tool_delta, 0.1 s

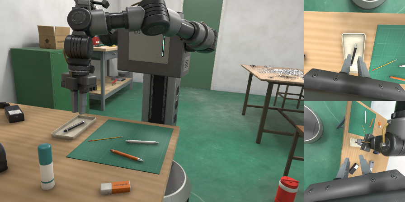R -260 22 891, 11 87 -48, 18 -50 -85, 30. L -234 262 706, -3 100 -6, 91 0 -41, 20. Camera 321, 2 29 96, 100 -6 0

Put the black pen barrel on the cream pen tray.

R500500500 L499500464500500500500
